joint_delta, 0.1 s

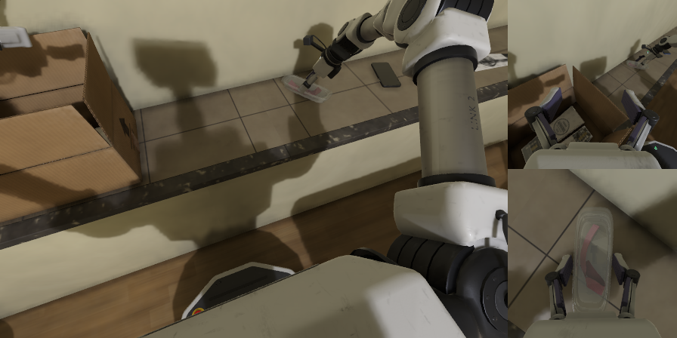R joints 116 28 62 20 -42 100, 717 -441 634, 36 30 -89, 63 -77 0, 67. L joints 168 21 112 74 -31 67, 599 215 981, 67 -62 -40, -67 -74 1, 96. Torso joints 362. Camera 120 -24 1161, 51 -18 -84, -34 -94 0

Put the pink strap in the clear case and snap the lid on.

R499500499500499500521 L500500500500500499500
